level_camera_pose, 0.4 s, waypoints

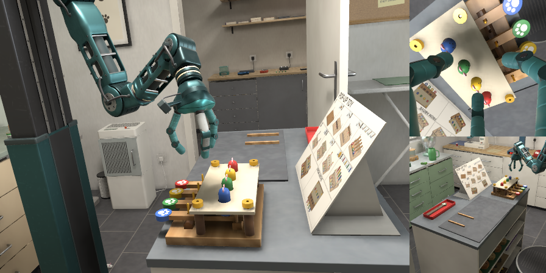R -39 249 768, 1 100 -1, -33 1 95, 69, tips 0 -43 152, 37 21 152, -37 21 152. Base. Camera 466, -3 28 96, 100 10 0
R490562442501600499467501595069t500500500i500500500m500500500 B500500500

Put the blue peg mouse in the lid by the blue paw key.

R486559446500600500467500595071t500499500i501501500m499500500
